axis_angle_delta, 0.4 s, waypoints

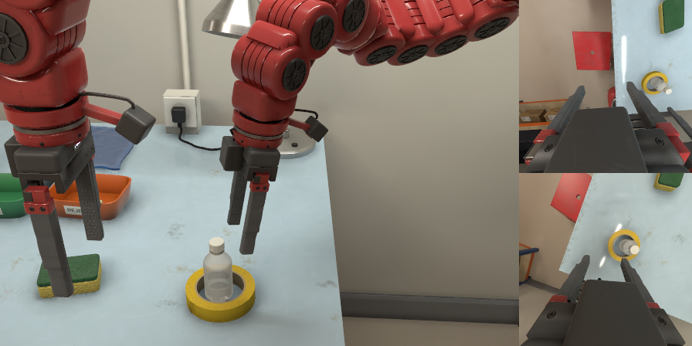R 533 35 174, 16 5 -99, 34 -94 0, 60. L 683 203 255, 0 0 -100, 0 -100 0, 80. Camera 470 621 589, 6 -87 -48, -100 -6 0

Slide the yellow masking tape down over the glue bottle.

done
